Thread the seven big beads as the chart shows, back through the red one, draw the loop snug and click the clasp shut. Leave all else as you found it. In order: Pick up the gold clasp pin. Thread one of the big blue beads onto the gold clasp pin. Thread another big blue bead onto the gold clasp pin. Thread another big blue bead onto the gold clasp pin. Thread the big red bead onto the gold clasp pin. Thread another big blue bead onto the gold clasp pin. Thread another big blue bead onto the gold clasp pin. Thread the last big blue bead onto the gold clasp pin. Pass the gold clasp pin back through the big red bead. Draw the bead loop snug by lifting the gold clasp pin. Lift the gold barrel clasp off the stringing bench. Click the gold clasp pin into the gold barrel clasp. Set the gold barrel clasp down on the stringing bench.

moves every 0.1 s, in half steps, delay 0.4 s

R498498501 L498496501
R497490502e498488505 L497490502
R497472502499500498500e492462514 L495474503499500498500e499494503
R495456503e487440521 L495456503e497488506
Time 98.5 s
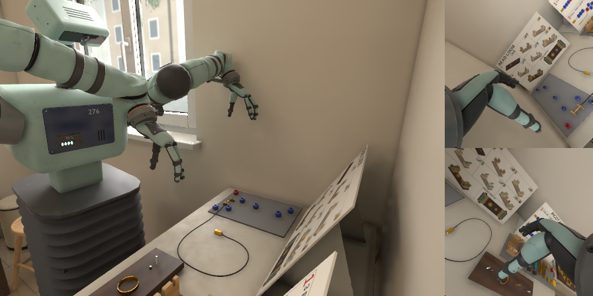C516 R468554383500600500576500435081t513490603i518589604m503590605e402486345 L516534462500600500424500565081t513510603i518411604m503411605e468504418

R495448503e486434524 L495448503e495480507
R496448500e487438521 L496448500e495478507
R499458498e491450517 L497458499e497486506
R501470497e497458515 L501470497e498494505
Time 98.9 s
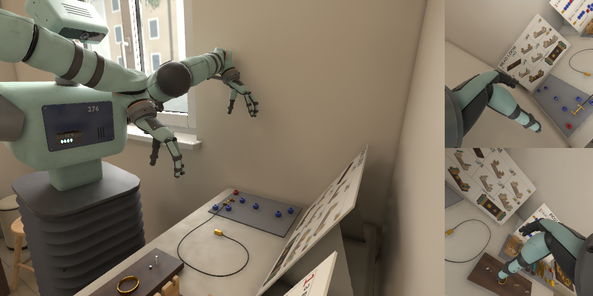C516 R468550383500600500576500435081t513490603i518589604m503590605e401482347 L516530463500600500424501564081t513510603i518411604m503411605e468503419

R501488497501500502500e501474511 L503486496501500502500e500506504
Re501488506
hold
hold
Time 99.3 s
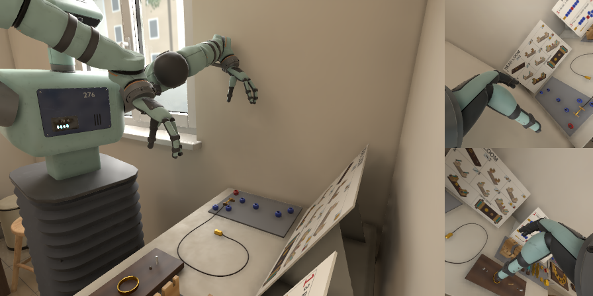C516 R468540383501600500576499435081t513490603i518589604m503590605e398468352 L516520463501600499424501565081t513510603i518411604m503411605e467497420

hold
hold
B501495507
B504486521
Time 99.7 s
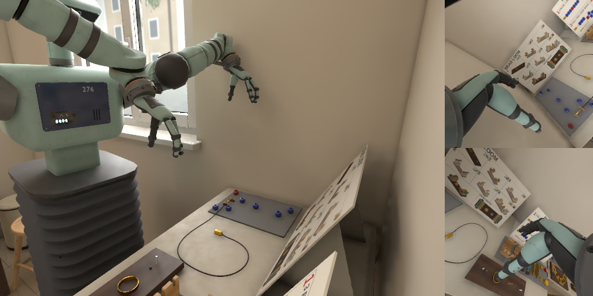C516 R468540383500600500576500435081t513490603i518589604m503590605e398464354 L517519462500600500424500565081t513510603i518411604m503411605e467497421

B508477536
R494498490 B512468549
B515461560
L496496493 B516457567
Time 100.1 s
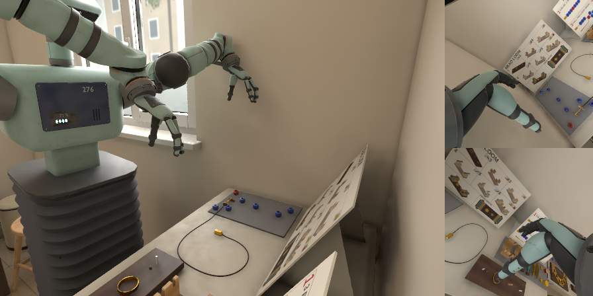C516 R469539384500600500577500437081t513490603i518589604m503590605e398464353 L516520464500600500423500563081t513510603i518411604m503411605e466497421

B517455570
B517455569
B516459565
B514464556
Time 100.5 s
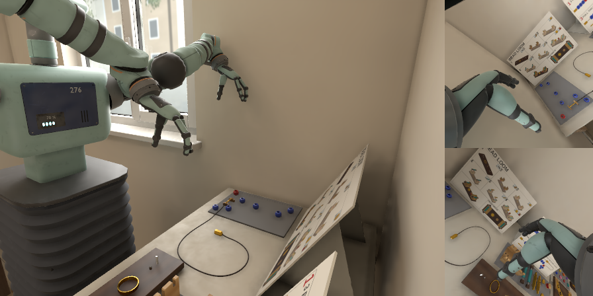C516 R472539383500600500586500450081t513490603i518589604m503590605e407464343 L506519470500600500414500550081t513510603i518411604m503411605e464498420

B510471544
B507480531
B503491515
hold
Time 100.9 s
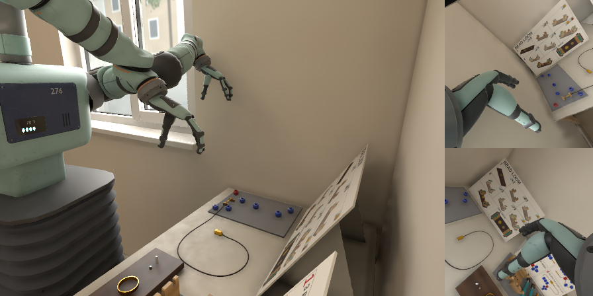C516 R478539384500600500595500470081t513490603i518589604m503590605e425464331 L492519476500600500405500530081t513510603i518411604m503411605e462497420

hold
hold
hold
hold
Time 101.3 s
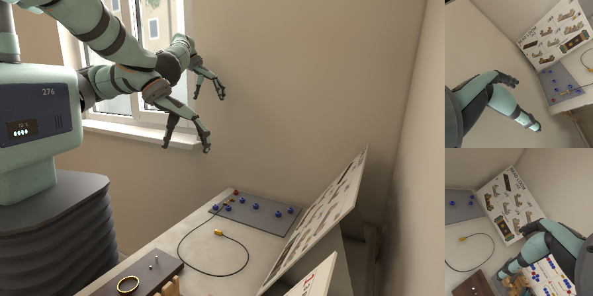C516 R480539385500600500597500475081t513490603i518589604m503590605e429464329 L488519478500600500403500524081t513510603i518411604m503411605e462497420

hold
hold
hold
hold
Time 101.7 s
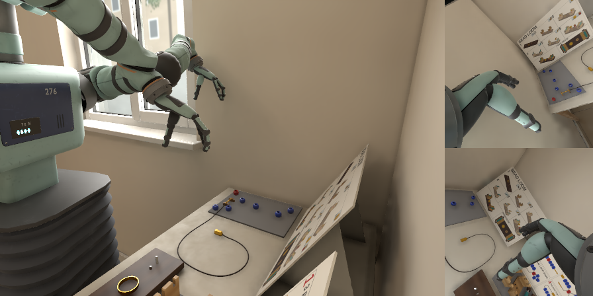C516 R480539386500600500597500475081t513490603i518589604m503590605e429464329 L488519479500600500403500524081t513510603i518411604m503411605e461497419

R497500502
R494508506506500503500
R487518514516502507500e508514493
R480532525526506513500e510520494
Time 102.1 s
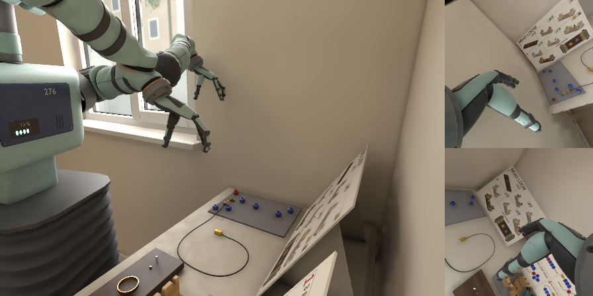C516 R479539386500600500597500475081t513490603i518589604m503590605e429464329 L488519478500600500403500524081t513510603i518411604m503411605e462497419

R470542537536508519500e515530489
R461548549546510525500e517538486
R452550561556516531500e520546482
R440548570564522540500e522556481
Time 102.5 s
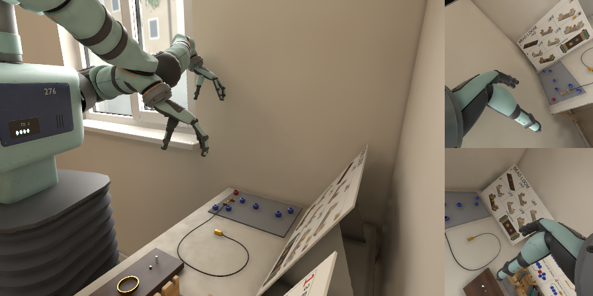C516 R477544389494599511596508474081t513490603i518589604m503590605e431467328 L488519478500600500403500524081t513510603i518411604m503411605e462497419

R432540575571530550500e520564475
R427528579577538560500e520572478
R427510579581544572500e517578477
R432492575585550583500e513588470
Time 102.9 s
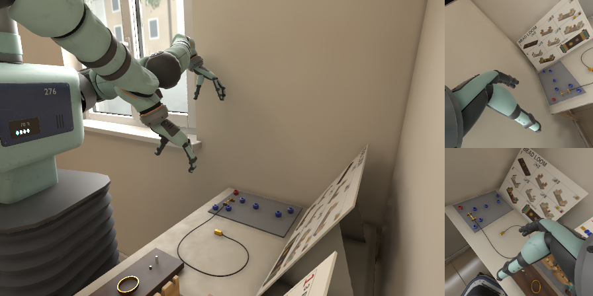C516 R469554402479587544589535472081t513490603i518589604m503590605e434473326 L488519479500600500403500524081t513510603i518411604m503411605e462497419

R445472565587556594500e508592468
R459460550588558604500e503598473
R479450532588558613500e496604472
R496452514584558622500e489614472
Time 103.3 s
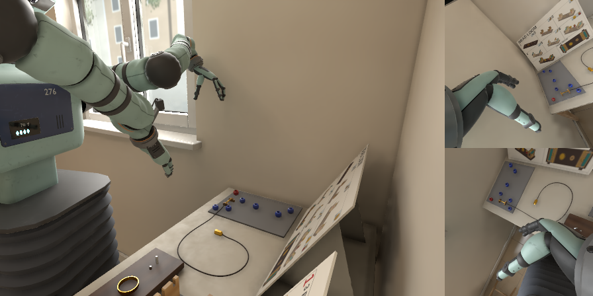C516 R454557421470534589553584486081t513490603i518589604m503590605e438487322 L488519478500600500403500524081t513510603i518411604m503411605e462497419

R506458494585552631500e481616474
R517468477589546636500e472616479
R524482461592540632500e464612481
R528496448595534626500e457608485
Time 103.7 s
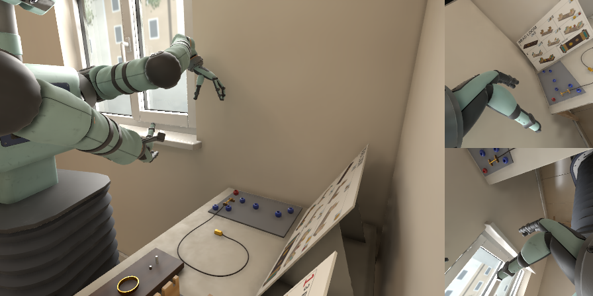C516 R450545430527459587474584548081t513490603i518589604m503590605e438512315 L488519478500600500403500524081t513510603i518411604m503411605e462497419

R527510437598532615500e452602488
R521522431597532604500e448594493
R515532428595532592500e442586495
R507536427592534579500e442578498
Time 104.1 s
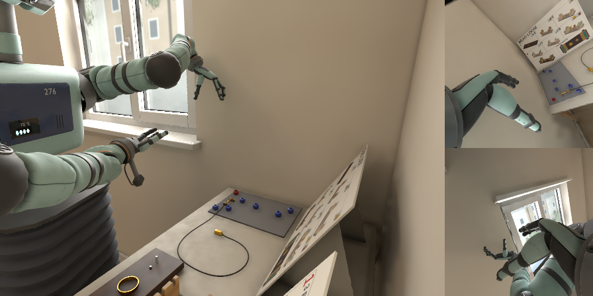C516 R456541423583469546452503588081t513490603i518589604m503590605e433530312 L488519478500600500403500524081t513510603i518411604m503411605e461497419

R501540428587534566500e444568502
R494542432579534555500e444560502
R489538440570532543500e447554504
R486534446561532535500e451546507
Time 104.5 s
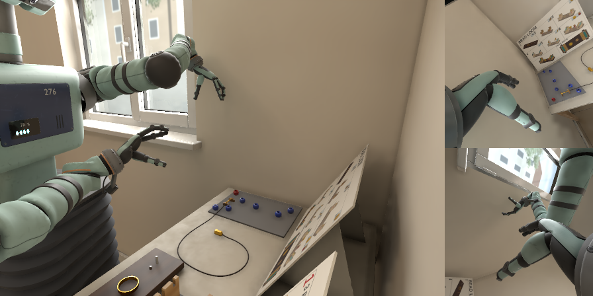C516 R462549405596522517509418557081t513490603i518589604m503590605e419553310 L488519478500600500403500524081t513510603i518411604m503411605e462497419

R484530451550530527500e457538506
R483524461540524519500e463528504
R485518469530520513500e472522504
R488510479521514509500e480514505
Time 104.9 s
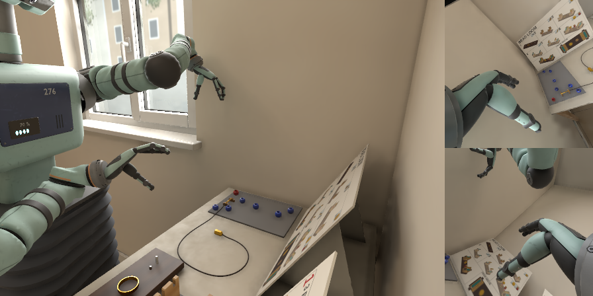C516 R460559391587547514547412502081t513490603i518589604m503590605e408565310 L488519478500600500403500524081t513510603i518411604m503411605e462497419

R491506489512508505500e488508502
hold
hold
hold
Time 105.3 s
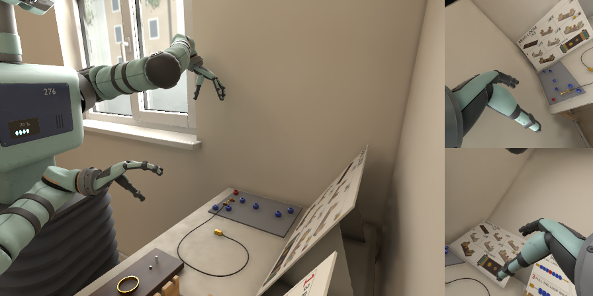C516 R457564385584553514554420476081t513490603i518589604m503590605e402569311 L488519478500600500403500524081t513510603i518411604m503411605e462497419

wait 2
R497494499
hold
R497496499
hold
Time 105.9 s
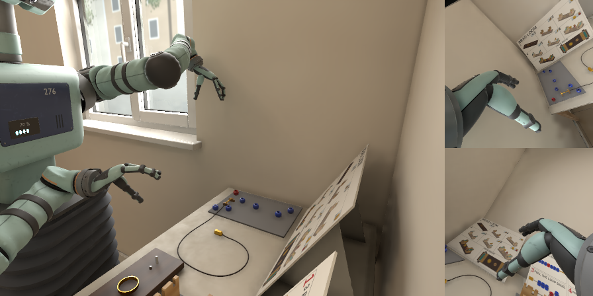C516 R456565384584553514555421472081t513490603i518589604m503590605e401570311 L488519478500600500403500524081t513510603i518411604m503411605e462497419

hold
L512506480511502482500
L525516459523506464500
L530520451527506458500e473672481
L529518454527506458500e469714531
L527516462523506460500e461736602
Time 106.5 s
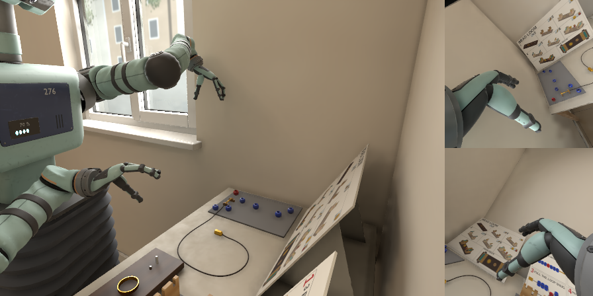C516 R456564384584553514555421472081t513490603i518589604m503590605e401570311 L488519478500600500403500524081t513510603i518411604m503411605e462497419

L521522461520510466500e444716650
L520532454520512470500e424654602
L524532452522512465500e408598515
L528522448523512455500e399572471
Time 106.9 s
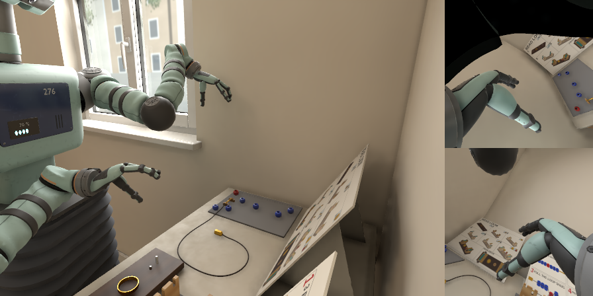C516 R456564383584553514555421472081t513490603i518589604m503590605e401570311 L496523469532593521408525530081t513510603i518411604m503410605e454544424

L531518444525510454500e395566481
L526516456518508462500e415550499
L512508480509504479500e455524505
hold
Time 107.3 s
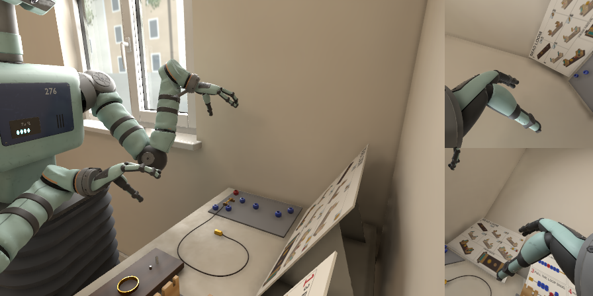C516 R456564385584553513555421472081t513490603i518589604m503590605e401570311 L502529461551580531417538540081t513510603i518411604m503410605e442566435

hold
L498496501
hold
hold
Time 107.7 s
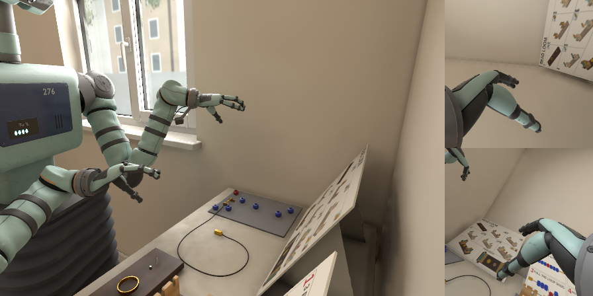C516 R456564384584553514555421472081t513490603i518589604m503590605e401570311 L507532452571560537430551550081t513510603i518411604m503410605e425576433

hold
hold
L497496502
L497494502
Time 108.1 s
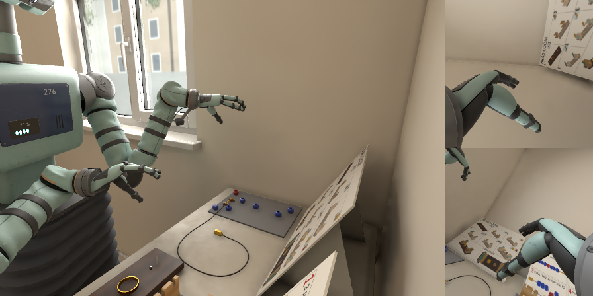C516 R456564384584553514555421472081t513490603i518589604m503590605e401570311 L508531453571559537431551550081t513510603i518411604m503410605e425576434

hold
hold
hold
L498496501502500499500
L500496509511496499500
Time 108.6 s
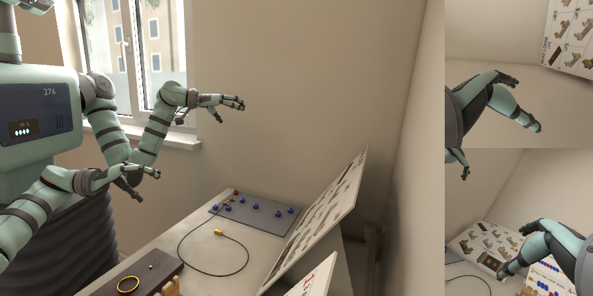C516 R456564384584553514555421472081t513490603i518589604m503590605e401570311 L507531453571559537431551550081t513510603i518411604m503410605e425576434

L504492528528490496500
L507484546548482492500e496506518
L508474560571474488500e493510520
L503460567594468489500e493512529
L497440564613462489500e492516539
L490422547631456489500e489516545
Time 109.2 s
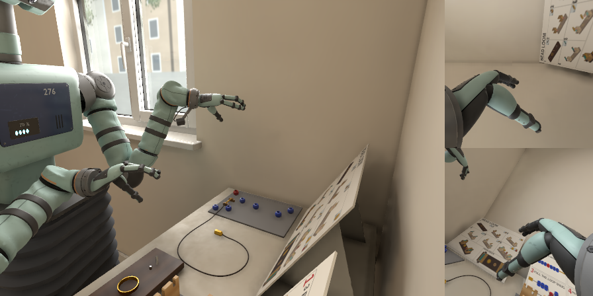C516 R456564384584553514555421472081t513490603i518589604m503590605e401570311 L508530457570551549429545554081t513510603i518411604m503410605e425577436

L481408515650452490500e485516552
L474402471664450491500e483516555
L471414420674446488500e480514559
L473446369681446484500e478512563
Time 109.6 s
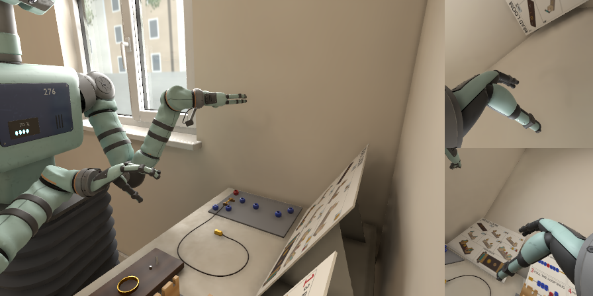C516 R456564384584553514555421472081t513490603i518589604m503590605e401570311 L509518472555492583417509555081t513510603i518411604m503410605e424580445

L475494328685450479500e476510564
L478552309684458473500e475506562
L477612311678468467500e475504562
L475660336669478463500e476500559
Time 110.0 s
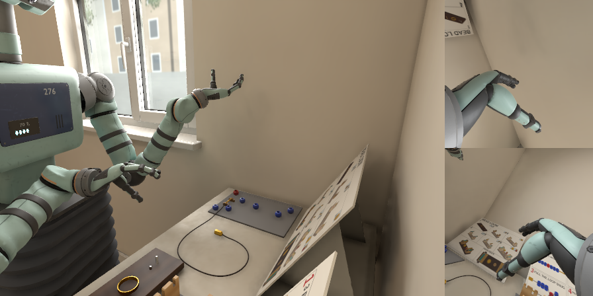C516 R456564384584553514555421472081t513490603i518589604m503590605e401570311 L503498464527413542404476512081t513510603i518411604m503410605e421582454

L472694371658490460500e479498560
L468706415643502464500e483494555
L467696457623512470500e486492549
L467670486603516475500e489492543
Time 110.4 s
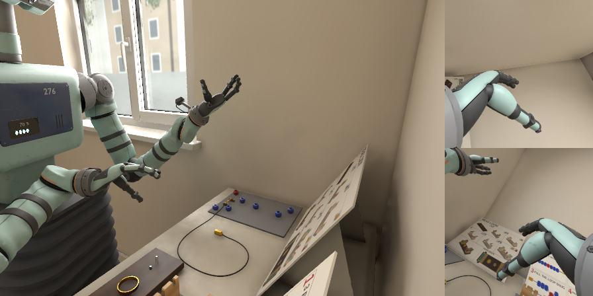C516 R456564384584553514555421472081t513490603i518589604m503590605e401570311 L498509421514434426407518467081t513510603i518411604m503410605e415584467

L470634503581516480500e492494532
L478592510555514488500e496496521
L486548508531508494500
L495516503
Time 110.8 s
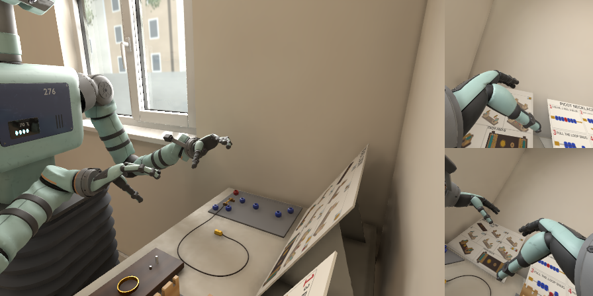C516 R456564384584553514555421472081t513490603i518589604m503590605e401570311 L492555400510530405420560510081t513510603i518411604m503410605e410584477

hold
hold
hold
hold
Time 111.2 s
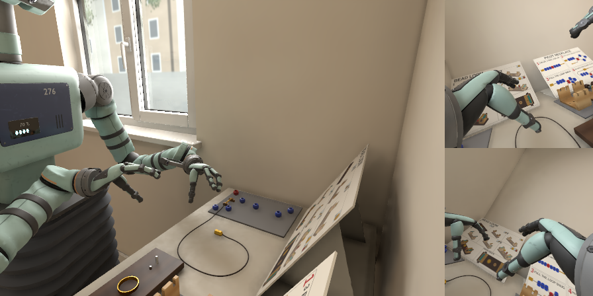C516 R456564384584553513555421472081t513490603i518589604m503590605e401570311 L487578402508566425430557543081t513510603i518411604m503410605e409583482

L497496499
L497494499
hold
L499496498
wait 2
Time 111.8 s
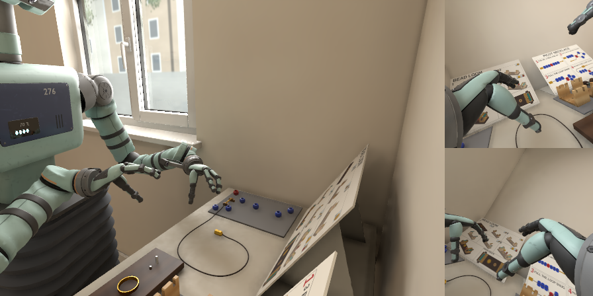C516 R456564384584553513555421472081t513490603i518589604m503590605e401570311 L487579402507567426429556544081t513510603i518411604m503410605e409583482

hold
Li499500500m500507500
Li497500500m500525495
Li496500500m501544478
Li496500500m502543461
Li498500500m500525465
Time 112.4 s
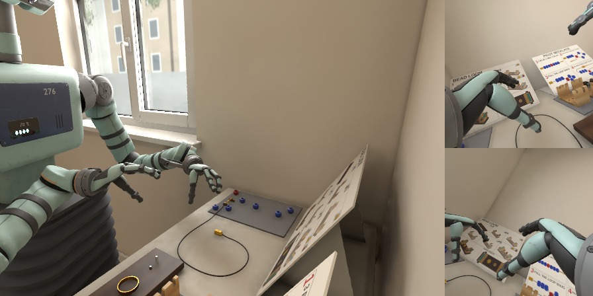C516 R456564384584553513555421472081t513490603i518589604m503590605e401570311 L487578402507567426429556543081t513510603i518411604m503411605e409583482

Lm500508483
Lm501502494
Lm501500496
hold
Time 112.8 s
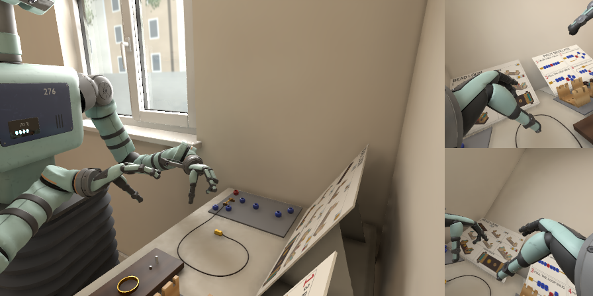C516 R456564384584553513555421472081t513490603i518589604m503590605e401570311 L487578402507567426429556543062t513510603i514412604m504460576e409583482

Ri499500500m500493500
Ri497500500m500474495
Ri496500500m501456478
Ri496500500m502458461
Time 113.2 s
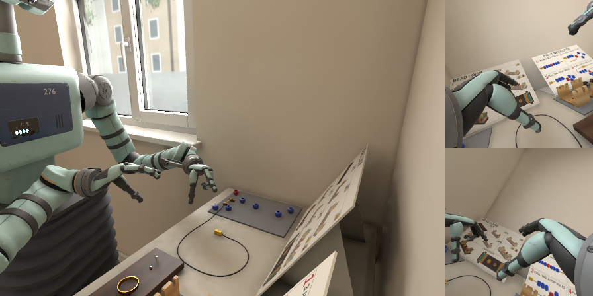C516 R456564384584553513555421472081t513490603i518589604m503590605e401570311 L487578402507567426429556543061t513511603i513411604m505463563e409583482

Rm501475464
Rm501492480
Rm500498493
hold
